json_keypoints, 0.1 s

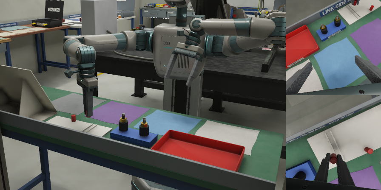R 700 -258 99, 0 0 -100, -64 -77 0, 20. L 483 86 226, 38 -24 -89, -53 -85 0, 128. Base. Camera 1837 370 645, -89 -30 -34, -32 95 1
{"right": {"points": [699.9, -257.7, 218.6, 712.4, -242.9, 98.6, 686.9, -273.4, 98.7]}, "left": {"points": [436.5, 114.9, 332.7, 443.4, 23.2, 225.9, 521.6, 148.8, 225.6]}, "base": [0.0, 0.0, 0.000]}

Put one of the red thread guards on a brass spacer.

{"right": {"points": [699.6, -215.7, 242.1, 705.7, -208.3, 122.1, 692.9, -223.6, 122.2]}, "left": {"points": [436.4, 115.1, 332.7, 443.4, 23.3, 225.9, 521.6, 149.0, 225.6]}}
